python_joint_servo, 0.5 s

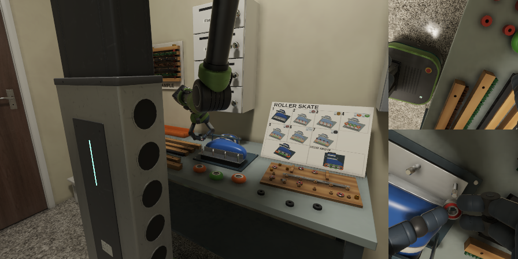R joints -53 14 77 -42 -104 -75, 413 86 108, 5 -5 -100, -53 84 -7, 9, tips 0 -14 129, 12 12 130, -12 13 131. L joints 75 -16 120 35 -84 121, 220 503 165, 0 0 -100, 97 24 0, 126, tips 0 75 145, 12 -74 147, -12 -74 147. Torso joints 710. Base. Camera -413 -450 426, 79 55 -26, 57 -82 -3
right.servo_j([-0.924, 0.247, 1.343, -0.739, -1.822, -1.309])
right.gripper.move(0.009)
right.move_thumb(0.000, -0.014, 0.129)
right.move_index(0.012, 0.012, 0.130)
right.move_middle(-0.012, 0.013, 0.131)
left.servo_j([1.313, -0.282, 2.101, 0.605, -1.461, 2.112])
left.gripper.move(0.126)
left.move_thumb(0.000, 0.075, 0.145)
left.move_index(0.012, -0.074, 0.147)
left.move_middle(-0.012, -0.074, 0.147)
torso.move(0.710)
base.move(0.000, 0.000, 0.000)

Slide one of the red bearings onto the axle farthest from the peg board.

right.servo_j([-0.923, 0.275, 1.227, -0.727, -1.773, -1.268])
right.gripper.move(0.000)
right.move_thumb(0.000, -0.007, 0.125)
right.move_index(0.012, 0.007, 0.128)
right.move_middle(-0.012, 0.007, 0.128)
left.servo_j([1.314, -0.282, 2.102, 0.606, -1.461, 2.111])
